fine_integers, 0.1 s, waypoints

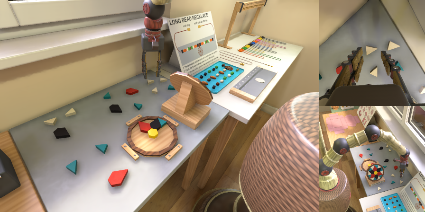R 664 267 820, 4 0 -100, -20 -98 -1, 48. Camera 7 527 1202, 69 -33 -64, -39 -92 5
66367,26674,82030,-31209,3228,-589,4817

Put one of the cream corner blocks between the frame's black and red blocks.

66354,26680,81642,-31209,3217,-591,4816
